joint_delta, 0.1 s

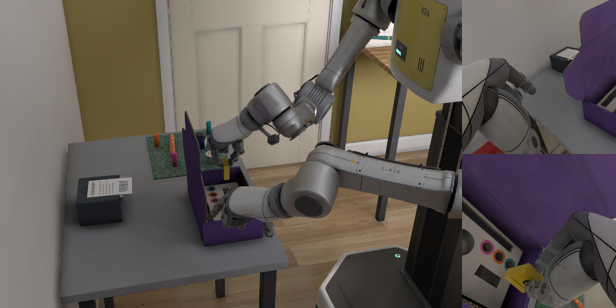R joints 35 0 -45 91 -17 -105 44, 617 -17 115, -1 -34 -94, 100 -7 1, 4, tips 16 34 134, 17 60 136, 7 49 68, -11 46 60. L joints 28 67 -31 105 86 -40 8, 652 327 184, 3 -42 -91, -89 40 -21, 74, tips 9 10 133, 16 -112 134, 7 -47 80, -11 -43 72. Torso joints 757. Base. Camera 870 1214 898, -18 -84 -52, -98 22 0

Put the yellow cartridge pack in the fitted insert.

R496496477471514543513496t501514496i502486495m500500500r500500500 L501501500501500499501499t500500500i500500501m500500500r500501501 T499 B500500500
